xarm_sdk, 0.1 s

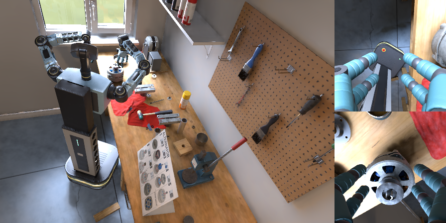R 504 -74 195, 1 0 -100, -100 4 -1, 68, tips 19 -42 131, 19 42 131, -19 42 131, -19 -42 131. L 398 181 200, 2 1 -100, 51 -86 0, 36, tips 19 26 131, 19 -26 131, -19 -26 131, -19 25 131. Base. Camera -919 -617 1281, 69 3 -72, 24 -95 19
right.set_servo_cartesian([504.2, -74.1, 195.4, -179.5, -0.2, -92.2])
right.set_gripper_position(519)
right.move_thumb(18.9, -42.2, 130.6)
right.move_index(18.6, 42.3, 131.0)
right.move_middle(-18.6, 42.2, 131.0)
right.move_ring(-18.6, -42.3, 131.0)
left.set_servo_cartesian([398.0, 180.6, 200.0, -179.8, -1.3, 30.6])
left.set_gripper_position(275)
left.move_thumb(18.6, 26.2, 130.8)
left.move_index(18.6, -26.2, 131.0)
left.move_middle(-18.6, -25.7, 130.9)
left.move_ring(-18.6, 25.4, 131.1)
base.move(0.0, 0.0, 0.0)

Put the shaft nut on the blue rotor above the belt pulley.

right.set_servo_cartesian([496.6, -143.2, 196.9, -180.0, -0.1, -116.2])
right.set_gripper_position(520)
right.move_thumb(18.9, -42.0, 130.6)
right.move_index(18.6, 42.5, 131.0)
right.move_middle(-18.6, 41.9, 131.0)
right.move_ring(-18.6, -42.7, 131.0)
left.set_servo_cartesian([397.9, 180.5, 200.1, -179.8, -1.3, 30.6])
left.set_gripper_position(274)
left.move_index(18.6, -26.0, 131.0)
left.move_middle(-18.6, -25.5, 131.2)
left.move_ring(-18.6, 24.8, 130.4)
base.move(0.0, -0.1, 0.0)
